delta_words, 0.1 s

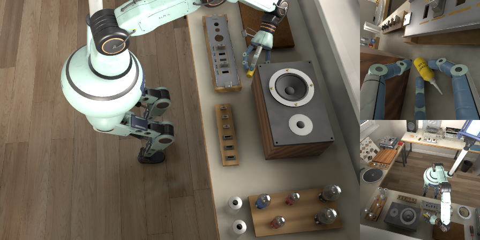R 272 1174 794, -34 56 -75, 22 83 52, 36, tips 0 -26 146, 23 13 146, -23 13 146. Base. Camera 1202, -2 90 43, 100 2 0

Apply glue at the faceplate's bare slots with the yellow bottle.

R left 1 up 12 near 2 tipaway 6 tipright 3 open 4t500498500i502501500m498501500 B500500500
